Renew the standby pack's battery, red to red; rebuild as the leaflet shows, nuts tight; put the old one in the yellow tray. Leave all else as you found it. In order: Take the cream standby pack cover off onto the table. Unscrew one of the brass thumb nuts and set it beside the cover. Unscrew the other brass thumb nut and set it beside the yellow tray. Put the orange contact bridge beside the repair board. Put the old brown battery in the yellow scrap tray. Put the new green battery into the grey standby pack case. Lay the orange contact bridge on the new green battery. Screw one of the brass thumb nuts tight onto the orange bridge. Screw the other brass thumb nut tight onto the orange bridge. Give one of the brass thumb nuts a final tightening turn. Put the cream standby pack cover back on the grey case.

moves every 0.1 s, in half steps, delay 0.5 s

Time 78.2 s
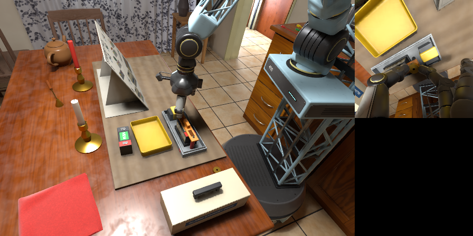C543 R514637412500600500511500599021t500477675i530615665m500521678r470616665e580473415

R500498500500390500500r500494503
R500498498500390500500r500495503
R500498500500390500500i500498501r500498501
R500498500500390498500i500498501r500497501
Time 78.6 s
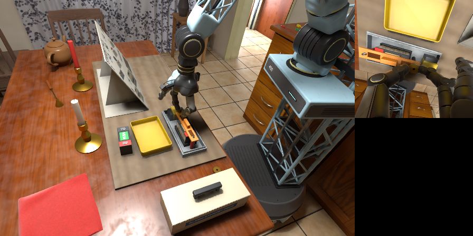C543 R514637412499600501437499577020t500477675i530606671m500521678r470608670e578472424

R500498500500390498500
R500500500500390500500e484508554
R502500498500390500500i500499500r500497501
R502498500502392500500
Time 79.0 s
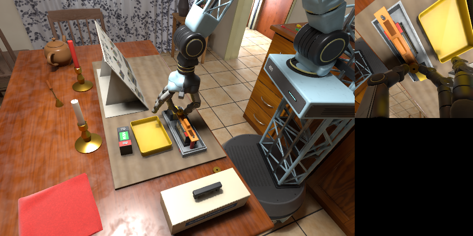C543 R514637412499600500400499510020t500477675i530600674m500521678r470601674e575471434

R500498500502412500500i500498500r500497501
R502498500500440500500i500497501
R500500500500470500500
hold
